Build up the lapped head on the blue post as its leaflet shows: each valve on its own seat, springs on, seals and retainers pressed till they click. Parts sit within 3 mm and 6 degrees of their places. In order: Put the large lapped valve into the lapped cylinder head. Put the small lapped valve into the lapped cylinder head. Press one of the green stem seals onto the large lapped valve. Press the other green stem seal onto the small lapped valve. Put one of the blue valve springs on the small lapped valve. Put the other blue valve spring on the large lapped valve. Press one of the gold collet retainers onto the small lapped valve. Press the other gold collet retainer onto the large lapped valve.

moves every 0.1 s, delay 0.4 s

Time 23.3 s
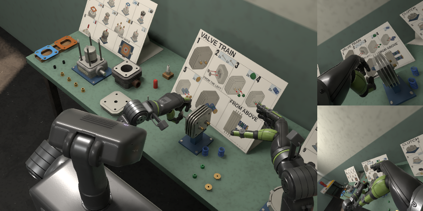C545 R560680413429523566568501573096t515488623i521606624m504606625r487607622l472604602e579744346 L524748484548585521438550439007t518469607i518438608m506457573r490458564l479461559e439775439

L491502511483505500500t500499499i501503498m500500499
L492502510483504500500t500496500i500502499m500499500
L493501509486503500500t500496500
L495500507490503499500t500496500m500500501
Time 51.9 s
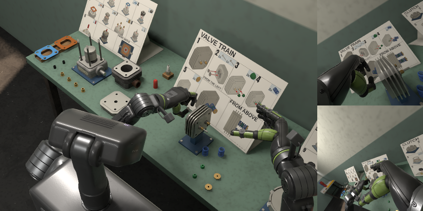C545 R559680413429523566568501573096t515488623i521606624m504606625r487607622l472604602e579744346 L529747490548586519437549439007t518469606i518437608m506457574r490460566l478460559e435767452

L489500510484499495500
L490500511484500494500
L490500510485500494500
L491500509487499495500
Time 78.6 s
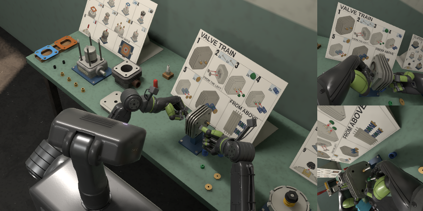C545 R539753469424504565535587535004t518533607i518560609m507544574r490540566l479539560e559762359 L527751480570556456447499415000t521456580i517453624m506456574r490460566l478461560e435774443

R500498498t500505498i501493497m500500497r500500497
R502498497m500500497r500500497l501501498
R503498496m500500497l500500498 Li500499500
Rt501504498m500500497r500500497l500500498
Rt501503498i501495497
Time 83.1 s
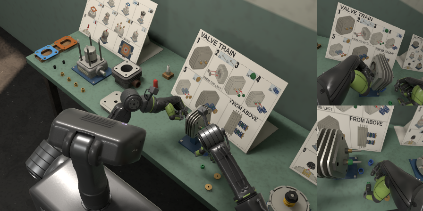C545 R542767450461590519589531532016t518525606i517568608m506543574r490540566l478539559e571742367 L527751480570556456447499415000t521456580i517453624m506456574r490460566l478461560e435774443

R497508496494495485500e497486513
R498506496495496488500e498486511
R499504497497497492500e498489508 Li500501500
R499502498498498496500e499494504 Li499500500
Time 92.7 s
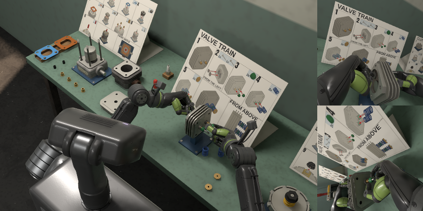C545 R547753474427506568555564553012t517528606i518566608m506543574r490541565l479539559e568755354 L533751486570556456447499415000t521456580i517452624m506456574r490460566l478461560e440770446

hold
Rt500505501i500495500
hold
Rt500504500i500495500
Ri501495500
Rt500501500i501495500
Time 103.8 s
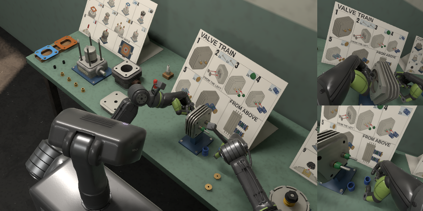C545 R559770459469590530571501571021t517521606i517572608m506543574r490540566l479539559e579739354 L533751486570556456448499415000t521456580i517452625m506456574r490460566l478461560e440770446

hold
R500499499
hold
Rt500505500i500495500
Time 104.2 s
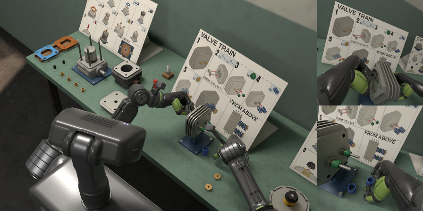C545 R559776462469591529571501571021t517521606i517572608m506543574r490540566l479539559e577741356 L533751486570556456447499415000t521456580i517452625m506456574r490460566l478461560e440770446

hold
Ri501495500
Ri501495500
Rt501501500i501495500
Rt501502500i501495500
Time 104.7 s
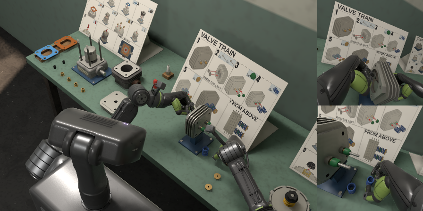C545 R559776462470591530571501571018t517523606i517570608m506543574r490540566l479539559e577741356 L533751486570556456447499415000t521456580i517452625m506456574r490460566l478461560e440770446

Rt500503500i500495500
Rt500504500i500495500
Rt500501499i500498499r500501500
Rt500503498i500497497m500500498r500501498l500500498
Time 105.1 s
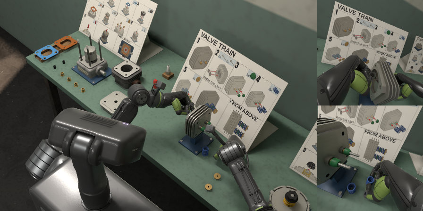C545 R559776462470591530571501571012t517527607i518564608m506543574r490540566l479539559e577741356 L533751486570556456447499415000t521456580i517452625m506456574r490460566l478461560e440770446

R500498498m501500497r500500497
R500495498t501504499i501495498m501500497r500500497l501500497
R500491499m500500497r500500497
R500488499t500503499m500500497r500500497l501501497
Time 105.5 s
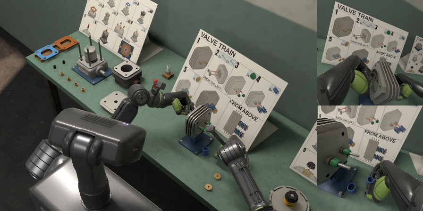C545 R559776462470591530571501571010t517528607i518562608m506543574r490540566l479539559e577741356 L533751486570556456447499415000t521456580i517452625m506456574r490460566l478461560e440770446

R499486499m500500497r500500497e503491503
R500486499
R500489499m500500497r500501498l500501498
R500494498
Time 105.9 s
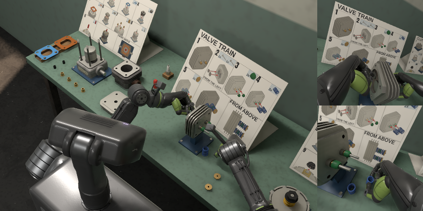C545 R559775462470591530571501571008t518529607i518562608m507543570r490540562l479539556e577741356 L533751486570556456447499415000t521456580i517452625m506456574r490460566l478461560e440770446

hold
R500498499m500501499r499501499l500501499
hold
hold
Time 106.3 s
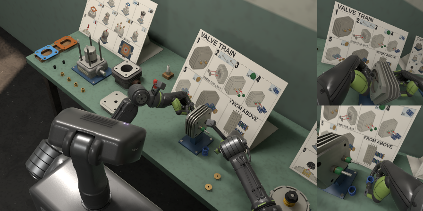C545 R559769462470591530571501571008t518530607i518562608m507543566r490541559l479540553e578738357 L533751486570556456447499415000t521456580i517452625m506456574r490460566l478461560e440770446

R500496499501500501500
R500494498502502504500
R501493498503504508500 Li500500499
R502493498504505512500
R502493498505506514500 Li500499500
R502493498506507516500 Li500499500
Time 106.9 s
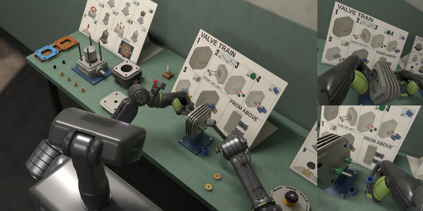C545 R559769462469590530571501571009t518530607i518562608m507544565r490542558l478542552e578737357 L533751486570556456447499415000t521456580i517452625m506456574r490460566l478461560e440770446

R501493498506508516500 Li500498500
R501492498506508516500
R501492498506507516500 Li499497500
R501493498506507517500
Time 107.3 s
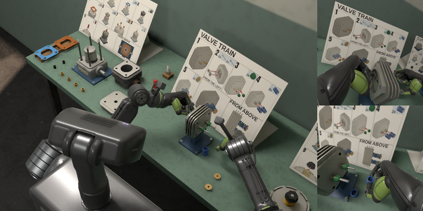C545 R559766462458583537575508566009t518530607i518562608m507544565r490542558l478542552e578739354 L533751486570556456447499415000t521456580i517454624m506456574r490460566l478461560e440770446

R501493499506507517500 Li499496501
R500494499506508516500e498508492
R500494498506508516500 Li499495501
R500494498506507516500 Li499494501
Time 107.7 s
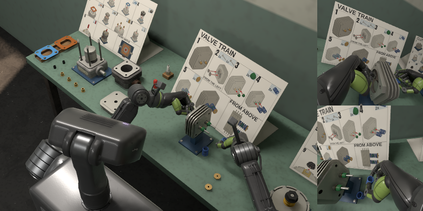C545 R559762462445567550578521558009t518530607i518562608m507544565r490542558l478542552e578744350 L533751486570556456447499415000t521456580i517454624m506456574r490460566l478461560e440770446

R500494499506507516500 Li499494501
R500494499506508516500 Li499493501
R499494499506508516500 Li499493501
R499495499506507516500 Li499492501
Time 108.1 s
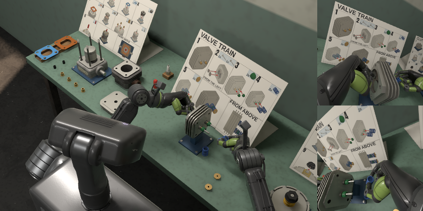C545 R559760463438550560578534552009t518530607i518562608m507544565r490542558l478542552e577748346 L533751486570556456447499415000t521456580i517453624m506456574r490460566l478461560e440770446

R499495499507507517500
R499495499507507517500 Li499493501
R498496499506507516500
R498497499506508516500 Li499494501
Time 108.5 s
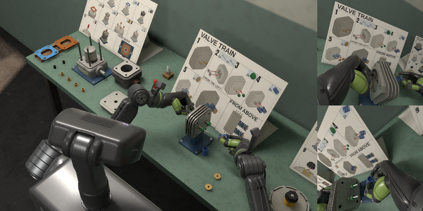C545 R559756463436526572573549547009t518530607i518562608m507544565r490542558l478542552e573753343 L533751486570556456447499415000t521456580i517452625m506456574r490460566l478461560e440770446

R497497499506508516500 Li499494501
R497498500506507516500 Li499494501
R497498500506507516500
R498499499505507515500e483514499
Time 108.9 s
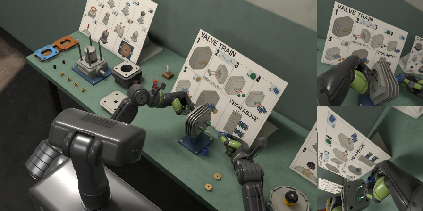C545 R558754463440506580565561545009t518530607i518562608m507544565r490542558l478542552e569760341 L533751486570556456447499415000t521456580i517450625m506456574r490460566l478461560e440770446

R498499499504506511500
R498500499503504508500 Li499496500
hold
hold
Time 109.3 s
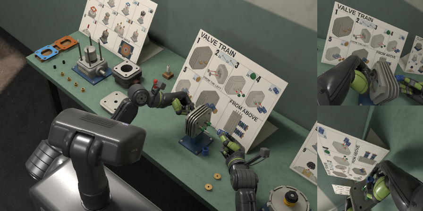C545 R558753464450486585555571544009t518530607i518562608m507544565r490542558l478542552e561767340 L533751486570556456447499415000t521456580i517449625m506456574r490460566l478461560e440770446

hold
hold
Li499497500
R499498500
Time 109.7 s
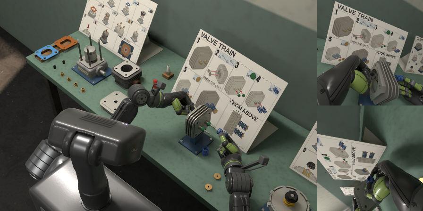C545 R557752464460474588546577544009t518530607i518562608m507544565r490542558l478542552e556771340 L533751486570556456447499415000t521456580i517449626m506456574r490460566l478461560e440770446

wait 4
R493498505500501500500
R486497512
R484498514 Li500497500
R487499512499500500500
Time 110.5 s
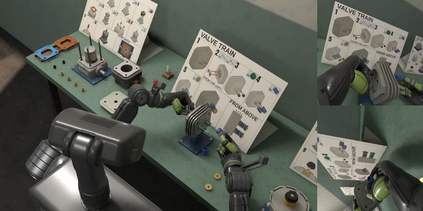C545 R557752464460474588547577544009t518530607i518562608m507544565r490542558l478542552e556771340 L533751486570556456447499415000t521456580i517449625m506456574r490460566l478461560e440770446

R489499509
R490498508
R491499507 Li499497500
R492499506
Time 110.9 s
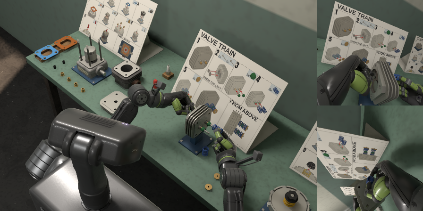C545 R554752468460474588547577544009t518530607i518562608m507544565r490542558l478542552e552772345 L533751486570556456447499415000t521456580i517449625m506456574r490460566l478461560e440770446

R495499503
Li499496500
hold
hold
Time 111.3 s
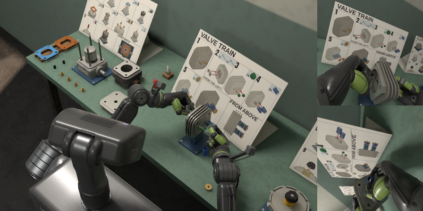C545 R549752473460475588547577543009t518530607i518562608m507544565r490542558l478542552e549773350 L533751486570556456447499415000t521456580i517450625m506456574r490460566l478461560e440770446

hold
R500499499
hold
hold
R500499498t499502499i501495498r500501499 Li499495501
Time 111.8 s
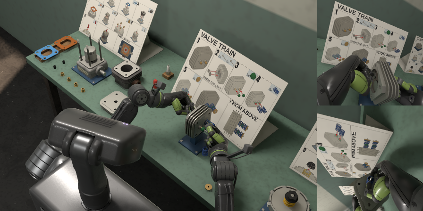C545 R547752474460475588547577543008t518530607i518562608m507544565r490542558l478542552e548773351 L533751486570556456447499415000t521456580i517450625m506456574r490460566l478461560e440770446

Rt500501500i500498500r500501500
Rt500499500i500501500r500499500
Rt500496500i499503500r500499500
Rt500495501i500504499
Rt500496500
R500499499t500499500i500503500m500500502r500500502l500499502
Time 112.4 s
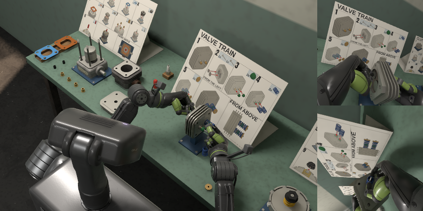C545 R547752474460475588547577543009t517530607i518563609m507544565r490542558l478542552e548773351 L533751486570556456447499415000t521456580i517450625m506456574r490460566l478461560e440770446

Rt500501499m500499506r500499504l500498503
Rm500500506l501498503
Ri500500499m500500506l501498503
Rr500500502l501499503
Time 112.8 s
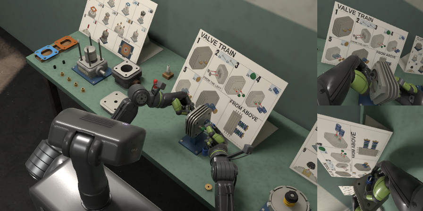C545 R547752474460475588547577543016t517525607i518567608m507544565r490541558l479541552e548773351 L533751486570556456447499415000t521456580i517450625m506456574r490460566l478461560e440770446

Rm500500503r500500502l500500502
Rr500500502l500500502
R502499498r500500502
R508499491r500500502l500500502e510498492
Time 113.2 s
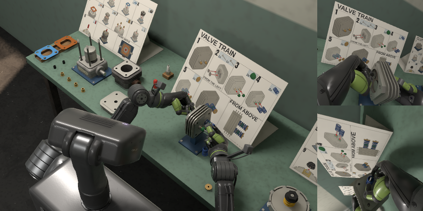C545 R547752474460475588547577543015t517526607i517568608m507544572r490540562l479539556e548773351 L533751486570556456447499415000t521456580i517450625m506456574r490460566l478461560e440770446

R515498484500500499500t499495500i499504500r500500502e515497484
R514499481499500497500e515496483 Li500498500
R510501482497499495500 Li500499500
R506503482494498492500t500499500 Li500500499
R504503482492497489500i500501500
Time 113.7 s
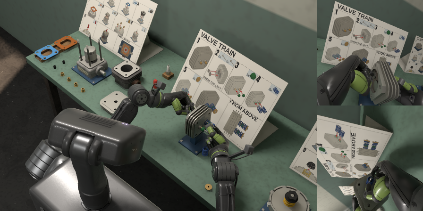C545 R548752473460475588547577543015t517526607i517568607m507544574r490540565l479539559e549773349 L533751486570556456447499415000t521456580i517450625m506456574r490460566l478461560e441770446

R501504484491497487500
R499504487490496486500
R497503491490496485500
R496504493490496485500
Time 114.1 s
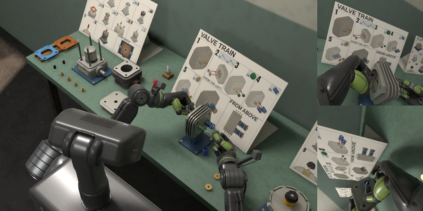C545 R553753466458480589551576541021t516521607i517572607m507544574r490540566l478539560e556771342 L533751486570556456447499415000t521456580i517451625m506456574r490460566l478461560e441770446

R495504496490496485500
R494504497489496485500
R493503499489497485500 Li499497501
R492503500490497485500e508487515
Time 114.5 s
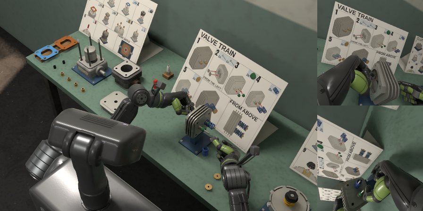C545 R553756460452504587565569532022t517521607i517573607m507544574r490540566l478539560e562767340 L533751486570556456447499415000t521456580i517452624m506456574r490460566l478461560e441770446

R492503501490497485500 Li499496501
R493503501490496485500
R493503502489496485500 Li500498500
R493503503489497485500
